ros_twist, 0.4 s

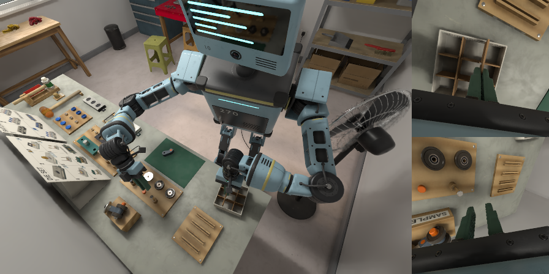R 551 -264 180, 22 50 -84, -13 87 48, 20. L 410 48 72, 27 0 -96, -1 -100 0, 2. Base. Camera 701 126 902, -53 -28 -80, -39 92 -7

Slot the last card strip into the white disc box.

right_twist: {linear: {x: 0.000, y: 0.000, z: 0.000}, angular: {x: 0.00, y: 0.00, z: 0.00}}
right_gripper: {position: 0.020}
left_twist: {linear: {x: -0.001, y: 0.002, z: -0.015}, angular: {x: -0.01, y: -0.10, z: 0.00}}
left_gripper: {position: 0.000}
cmd_vel: {linear: {x: 0.000, y: 0.000}, angular: {z: 0.000}}
